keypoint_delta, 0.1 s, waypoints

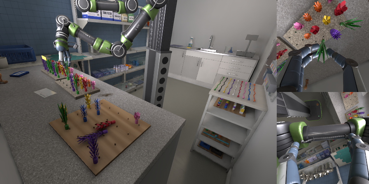R -244 -226 1255, 0 100 0, -91 0 -42, 126, tips 0 -75 146, 12 74 147, -12 74 147. L -435 234 785, -3 100 2, 12 2 -99, 17, tips 0 18 145, 12 -17 146, -12 -16 146. Base. Camera 1324, 3 45 89, 100 -6 0

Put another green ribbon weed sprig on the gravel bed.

R501500500499500501499500501 L501517500498500514501500487t500495499i500505499m500504499 B500500499
